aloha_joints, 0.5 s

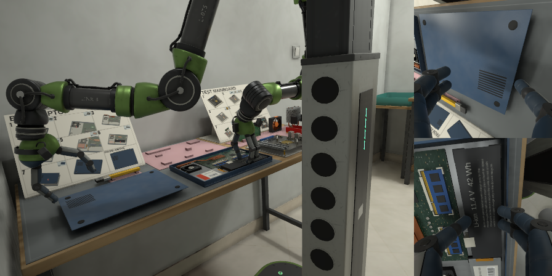R joints -80 -19 109 -41 -90 -90, 199 21 36, 1 0 -100, -98 17 -2, 39, tips 0 -26 145, 12 30 147, -12 30 147. L joints 52 15 84 -6 -89 -152, 367 556 98, -9 -47 -88, 15 87 -48, 96, tips 0 57 145, 12 -56 146, -12 -55 146. Torso joints 725. Base. Camera -352 770 343, 68 -69 -24, -73 -68 -9
[0.908, 0.264, 1.472, -0.099, -1.559, -2.662, 0.76, 0.000, 0.057, 0.145, 0.012, -0.056, 0.146, -0.012, -0.055, 0.146, -1.396, -0.328, 1.902, -0.714, -1.572, -1.574, 0.31, 0.000, -0.026, 0.145, 0.012, 0.030, 0.147, -0.012, 0.030, 0.147, 0.725, 0.000, 0.000, 0.000]

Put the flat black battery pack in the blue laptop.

[0.909, 0.265, 1.472, -0.098, -1.559, -2.662, 0.76, 0.000, 0.058, 0.145, 0.012, -0.056, 0.146, -0.012, -0.056, 0.146, -1.362, -0.323, 1.900, -0.677, -1.554, -1.606, 0.33, 0.000, -0.031, 0.145, 0.012, 0.030, 0.146, -0.012, 0.030, 0.146, 0.725, 0.000, 0.000, 0.000]
